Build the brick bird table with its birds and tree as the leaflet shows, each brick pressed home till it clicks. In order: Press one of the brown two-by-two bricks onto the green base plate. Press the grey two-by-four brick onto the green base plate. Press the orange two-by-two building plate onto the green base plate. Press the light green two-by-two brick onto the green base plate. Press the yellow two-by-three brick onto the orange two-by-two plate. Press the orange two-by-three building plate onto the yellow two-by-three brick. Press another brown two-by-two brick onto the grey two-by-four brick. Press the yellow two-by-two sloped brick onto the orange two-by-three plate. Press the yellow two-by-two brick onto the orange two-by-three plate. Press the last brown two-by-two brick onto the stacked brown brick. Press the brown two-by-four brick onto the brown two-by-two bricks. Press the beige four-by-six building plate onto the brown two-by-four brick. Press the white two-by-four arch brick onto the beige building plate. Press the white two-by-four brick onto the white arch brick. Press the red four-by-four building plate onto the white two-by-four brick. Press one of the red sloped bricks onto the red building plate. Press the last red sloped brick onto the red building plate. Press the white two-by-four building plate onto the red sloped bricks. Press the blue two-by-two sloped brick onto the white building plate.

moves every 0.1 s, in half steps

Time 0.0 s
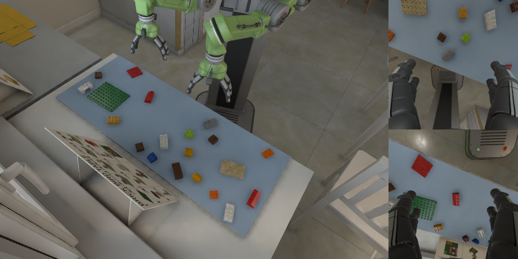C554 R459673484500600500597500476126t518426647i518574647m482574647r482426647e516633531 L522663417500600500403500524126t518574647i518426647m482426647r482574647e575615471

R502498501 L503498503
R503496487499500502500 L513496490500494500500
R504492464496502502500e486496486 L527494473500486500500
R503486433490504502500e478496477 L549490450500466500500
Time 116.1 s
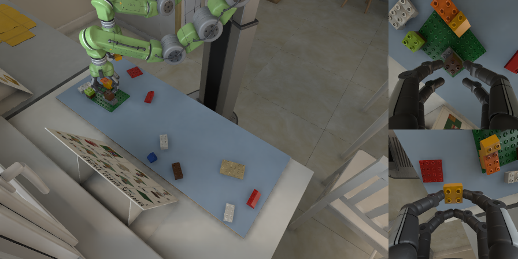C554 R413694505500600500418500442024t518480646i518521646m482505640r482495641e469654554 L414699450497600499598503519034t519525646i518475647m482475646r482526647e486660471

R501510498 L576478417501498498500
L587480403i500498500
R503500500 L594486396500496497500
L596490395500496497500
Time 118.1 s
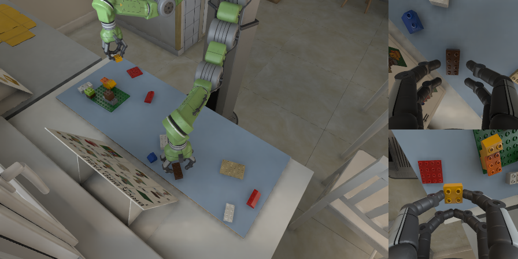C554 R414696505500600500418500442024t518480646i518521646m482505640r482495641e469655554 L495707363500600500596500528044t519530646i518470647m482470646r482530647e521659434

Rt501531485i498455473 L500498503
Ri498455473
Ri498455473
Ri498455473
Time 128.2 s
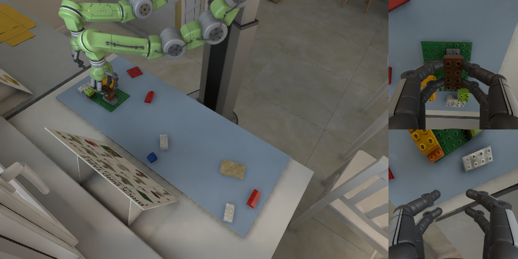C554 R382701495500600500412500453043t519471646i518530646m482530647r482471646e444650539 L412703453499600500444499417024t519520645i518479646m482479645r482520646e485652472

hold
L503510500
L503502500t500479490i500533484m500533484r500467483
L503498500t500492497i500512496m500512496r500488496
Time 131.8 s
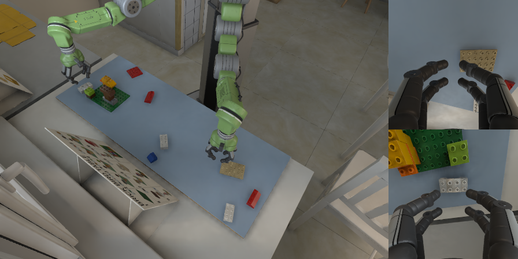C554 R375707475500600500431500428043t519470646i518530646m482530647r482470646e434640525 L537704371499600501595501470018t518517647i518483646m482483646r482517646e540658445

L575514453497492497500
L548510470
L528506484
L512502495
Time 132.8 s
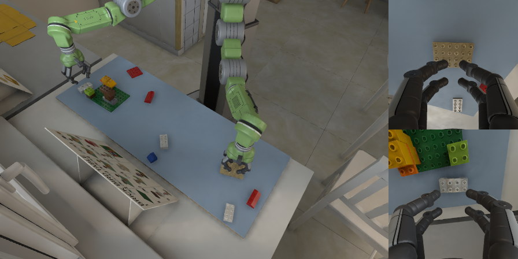C554 R375707475500600500431500428043t519470646i518530646m482530647r482470646e434640525 L549707363500600500596500473018t518517647i518483646m482483646r482517646e544657439

R499498504 L499496504
hold
hold
R502500504
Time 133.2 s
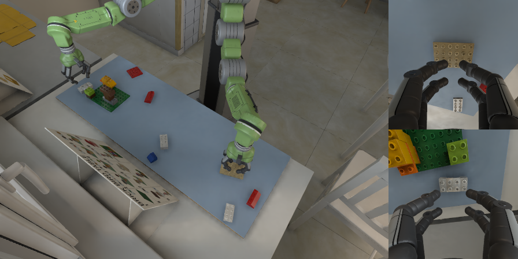C554 R374707475500600500431500428043t519470646i518530646m482530647r482470646e434640525 L549707364500600500596500473018t518517647i518483646m482483646r482517646e544657439

hold
L500514503
L500542500
L500552500
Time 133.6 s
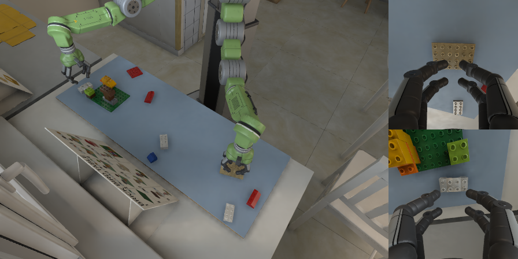C554 R374707475500600500431500428043t519470646i518530646m482530647r482470646e434640525 L549711363500600500596500473018t518517647i518483646m482483646r482517646e544658439

L499542502499502502500
L500526503
L500514503
L500506503t500494500i500505500m500505500r500495500
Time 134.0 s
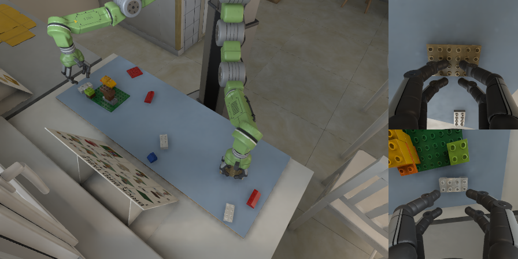C554 R374707475500600500431500428043t519470646i518530646m482530647r482470646e434640525 L548718363500600500596500472017t518517647i518483646m482483646r482517646e544661440

L500504503t500495500
L500504503t500495500
Lt500494498i500508497m500508497r500492497
Lt500483492i500523489m500522489r500478489
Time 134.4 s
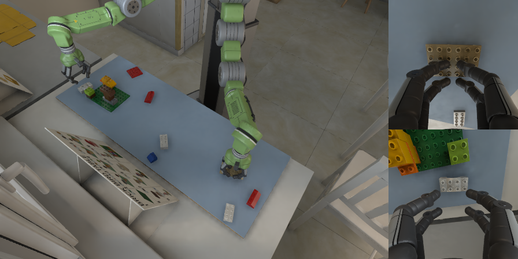C554 R374707475500600500431500428043t519470646i518530646m482530647r482470646e434640525 L549718363500600500596500472010t518512647i518487647m482489646r482512646e544661440

Lt500476487i500533481m500531482r500469482
Lt500482491i500528486m500521489r500479489
Lt500484492i500525488m500516492r500484492
Lt500486494i500522490m500513494r500487494
Lt500488494i500519491m500511494r500489494
L500498503t500489495i500517492m500510495r500490495
L500492503t500490495i500516493m500508496r500492496
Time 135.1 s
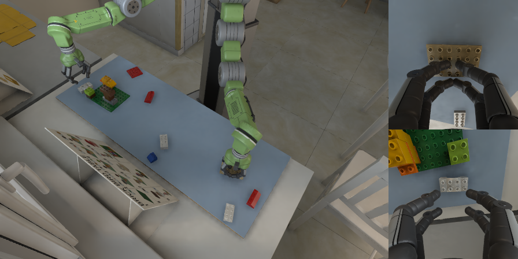C554 R374707475500600500431500428043t519470646i518530646m482530647r482470646e434640525 L548718363500600500596500472007t518511646i518488646m482495644r482506644e544661440

L500480503t500491496i500515494m500507497r500493497
L500462503i500514494
L502464504m500506497r500494497
L502480504i500513494
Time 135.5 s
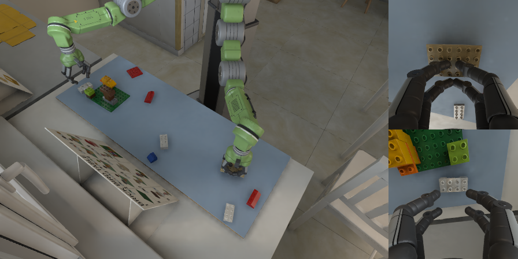C554 R374707475500600500431500428043t519470646i518530646m482530647r482470646e434640525 L548713363500600499596500472007t518511646i518488646m482494644r482506644e544660440

Lt500492497i500513495r500494498
Lm500506498
hold
Lt500493497i500512495m500505498r500495498
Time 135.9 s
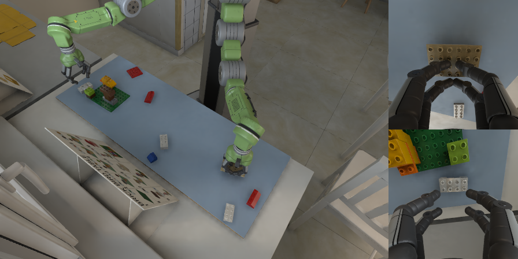C554 R374707475500600500431500428043t519470646i518530646m482530647r482470646e434640525 L549712363500600500596500472007t518511646i518488647m482494644r482506644e544659440

Lt500494497i500510496m500504498r500496498
Rt500494500i500506500m500506499r500494500 Lt500495498i500508497m500502499r500498499
R502498501500498500500t500488500i500511500m500511499r500488500 Lt500496498i500507497m500501499r500499499
R503504500t500487500i500513500m500513500r500487500
R501514498500498500500
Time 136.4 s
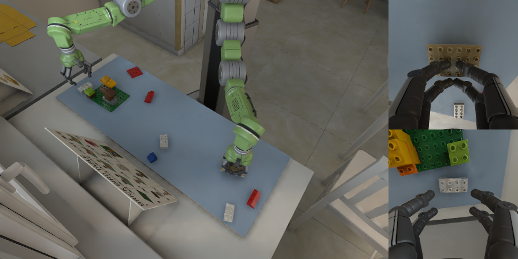C554 R375708475500600501432500427066t519459646i518541647m482540646r482460646e434640525 L549712363500600500596500472007t518511646i518488646m482493644r482507644e544659440

R503528500500498500500r500495500 Lt500494498i500509497m500503499r500497499
R502540501 Lt500493497i500511495m500505498r500495498
R502544504 Lt500492497i500512495m500506498r500494498
R500538503 Li500511495
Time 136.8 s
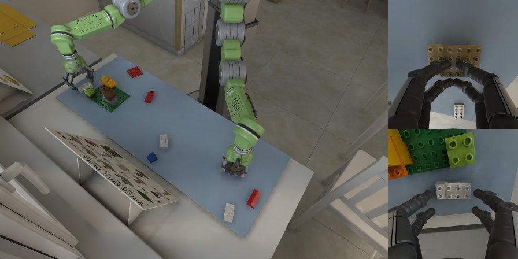C554 R375716475500600501432501426071t519457646i518544646m482543647r482457646e433641524 L549712363500600500596500472007t518511646i518488646m482494644r482506644e544659440

R500526503t500506500i500494500m500494500r500506500 Lt500493497m500505498r500496498
R502516501t500512500i500489500m500489500r500512500 Li500510496m500504498
R502508504t500512500i500488500m500488500r500512500 Lt500494498i500509497m500503499r500497499
Rt500503500i500494500m500495500r500505500 Li500508497m500502499r500498499
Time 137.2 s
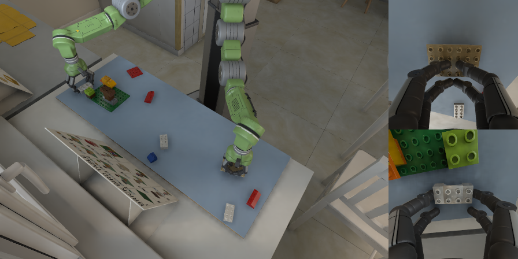C554 R375719475500600501432500426059t519463647i518539647m482533647r482467646e432642524 L549712363500600500596500472007t518511646i518488647m482494644r482507644e544659440

Rt500515497i500477495m500480495r500519495 Lt500495498
Rt500527492i500459486m500465487r500534487 L499498502i500507497m500501499r500499499
Rt500533488i500452480m500460481r500539482 Lt500496498i500506497m500500499r500499500
Rt500532489i500454482m500476488r500524489 Lt500497498m500499500r500500501
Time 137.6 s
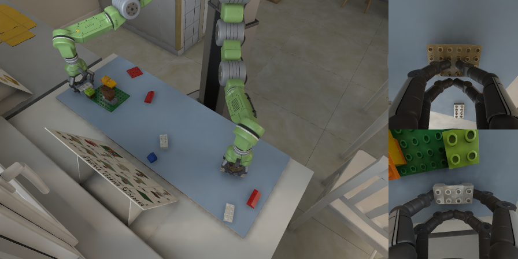C554 R375719475500600501432501426056t519465646i518537646m482505637r482494637e432642524 L548712363500600500596500472007t518511646i518488646m482493644r482507644e544659440

R502496501t500533490i500455484m500492498r500509498 Lm500501500
R502488501t500527493i500462489m500498502r500502502 Lt500494498i500508497m500503499r500497499
R500478503t500523495i500467492m500502503r500498503 Lt500492497i500511496m500507498r500494497
R502470504t500519496i500471494m500506503r500494503 Lt500491497i500512495m500507497r500493496
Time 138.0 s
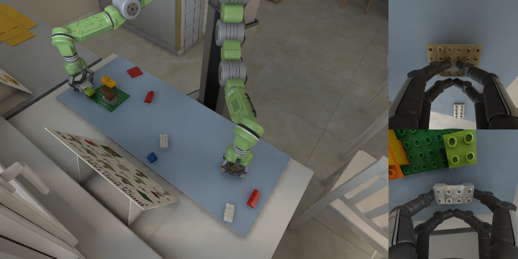C554 R374717475500600501432500426057t519465646i518538647m482507640r482493640e433642524 L548712363500600500596500472007t518511646i518488646m482494644r482507645e544659440

R508472512t500515497i500476495m500509503r500491503 Lt500492497i500511495m500505498r500494497
R521484528t500513499i500480497m500512504r500488504 Lt500493497i500510496m500503498r500496498
R533494545t500511499i500482498m500511503r500489503 Lt500495497i500508496m500502499r500498499
R542496556t500513498i500480497m500505501r500495501 Lt500495498i500507497m500501500r500499500
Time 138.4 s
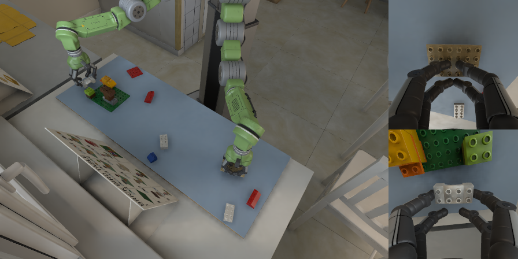C554 R379714481499600500432500426058t519464647i518538647m482519644r482481644e438648529 L548712363500600500596500472007t518511646i518488646m482494644r482507644e544659440

R547496562t500515497i500478496m500499499r500501499 Lt500496498m500501500
R551498568t500518496i500473494m500493498r500507498 Lt500493497i500510496m500504498r500496498
R551502570t500520495i500471493m500492497r500508497
R552506572r500506498e555526553 Lm500504498e498502499
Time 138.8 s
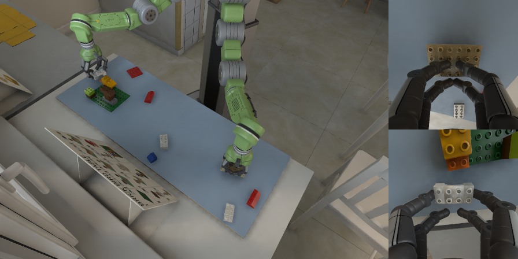C554 R390713495499600500432499426057t519465647i518538647m482513642r482487642e449658541 L549712363500600500596500472007t518511646i518488646m482494644r482507644e544659440

R551506568t500518496i500473494m500498499r500502500 Lr500496498
R547508565t500516497i500475495m500503501r500497501 Li500511496m500504498r500495498
R543508558t500515497i500477496m500505502r500495502 Lm500505498
R536508550t500514497i500479496m500506502r500494502
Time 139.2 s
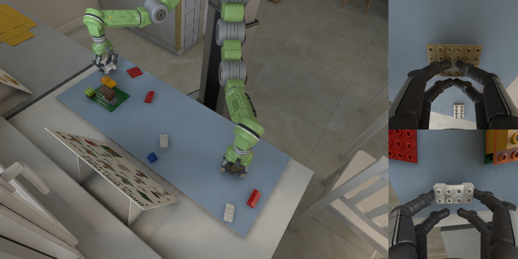C554 R399715508499600500432499426058t519465647i518538647m482515643r482485643e461662551 L549712363500600500596500472007t518511646i518488647m482494644r482507644e544659440

R528506536t500513498
Rt500514497i500478496m500501500r500499500
R503502505t500516497i500475495m500497499r500503499
Rt500518496i500473494m500495499r500505498 Li500510495m500504498r500496498
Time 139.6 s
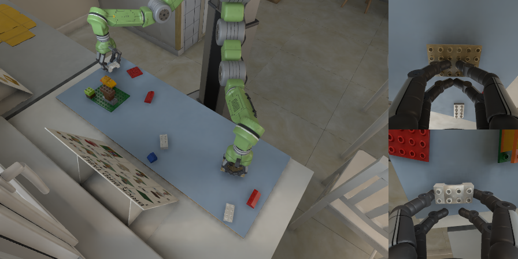C554 R401715511500600500432500426058t519464647i518538647m482516643r482483643e464664554 L548712363500600500596500472007t518511646i518488647m482494644r482507644e544659440

R500500503
Ri500474494m500498499
Rt500516497i500476496m500502501r500498501
R500506503t500515497i500478496m500504501r500496502 Lt500492497i500511495m500505498r500495498
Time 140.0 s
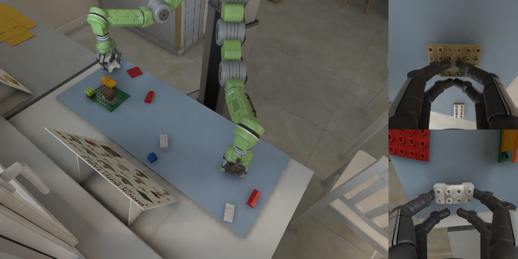C554 R401715511500600501432500426058t519465647i518538647m482514643r482486642e464664554 L548712363500600500596500472007t518511646i518488646m482494644r482507644e544659440

R500512503t500514497i500479496m500505501
R500514503m500504501r500497501 Li500512495r500494498
R500512503t500510498i500484497m500501500
R500508503t500503500i500495500m500499500r500501500 Li500511496r500495498
